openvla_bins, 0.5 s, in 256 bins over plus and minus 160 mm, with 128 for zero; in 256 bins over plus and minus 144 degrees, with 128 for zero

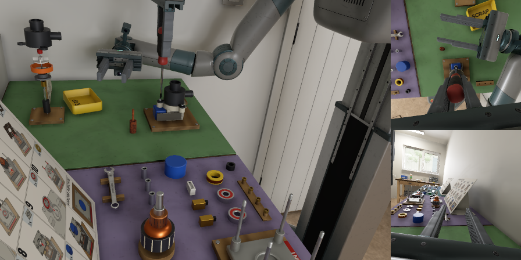R -218 -140 895, 5 49 -87, -99 -6 -9, 50. L -86 -217 930, -9 87 48, -37 -48 80, 29. Base. Camera 484, 10 -87 -48

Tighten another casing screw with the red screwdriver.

128 128 128 128 128 128 100 127 136 131 125 152 142 0 128 128 128
